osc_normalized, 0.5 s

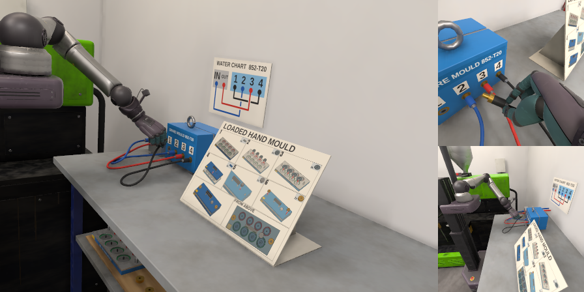R 537 55 114, 41 24 -88, 44 -90 -4, 0, tips 16 37 124, 17 57 125, 7 45 63, -10 43 55, -22 42 51. Base. Camera -128 -1103 464, 62 74 -24, 78 -62 11

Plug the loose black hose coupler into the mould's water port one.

[0.075, 0.379, -0.264, 0.007, 0.145, -0.356, 1.00, 0.000, 0.000, 0.000, -0.002, -0.007, 0.002, 0.000, 0.000, 0.000, 0.000, 0.000, 0.000, 0.000, 0.000, 0.000, 0.000, 0.000, 0.000]
